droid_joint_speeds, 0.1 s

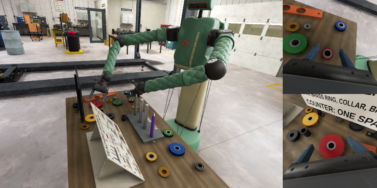R joints 73 53 -105 90 -143 21 53, 916 -338 814, 69 28 -67, 38 -92 0, 110. L joints 78 19 -113 94 -60 25 -59, 658 -202 815, -19 -72 -67, -97 26 0, 64. Torso joints 759. Base. Camera 1469 635 1395, -67 -60 -43, -69 72 6

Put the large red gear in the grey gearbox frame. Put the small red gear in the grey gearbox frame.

[-0.11, -0.06, 0.06, -0.10, -0.06, -0.03, 0.01, 0.00, -0.09, -0.01, 0.02, -0.08, -0.01, 0.02, -0.08, 0.41, -0.001, 0.000, 0.000, 0.00]
